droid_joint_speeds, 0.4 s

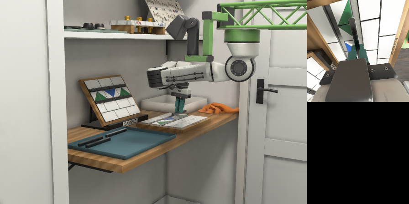R joints -15 80 85 91 -75 -96 12, 777 -255 71, 10 4 -99, -99 -7 -10, 13. Torso joints 395. Base. Camera -282 1457 438, 58 -80 -16, -81 -58 1

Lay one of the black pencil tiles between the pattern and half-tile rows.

[0.18, -0.03, 0.00, -0.12, 0.06, 0.01, -0.06, 1.00, 0.000, 0.000, 0.000, 0.000]
